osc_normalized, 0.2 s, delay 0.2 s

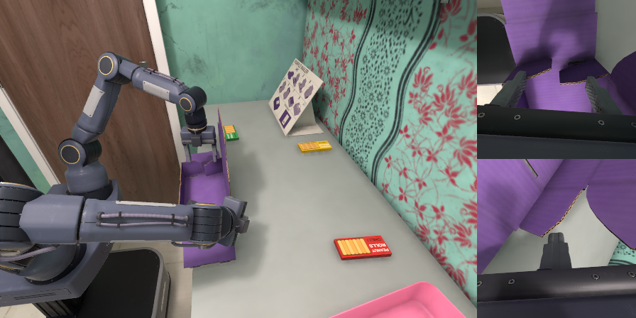R 629 -172 853, 40 60 -69, 39 57 72, 0. L 513 109 880, 0 0 -100, 99 -15 0, 83. Base. Camera 588 -649 1402, 6 81 -58, 99 -11 -4

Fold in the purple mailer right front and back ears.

[0.003, 0.003, -0.001, 0.000, 0.000, 0.000, 1.00, 0.000, 0.000, 0.000, 0.000, 0.000, 0.000, -0.52, 0.000, 0.000, 0.000]
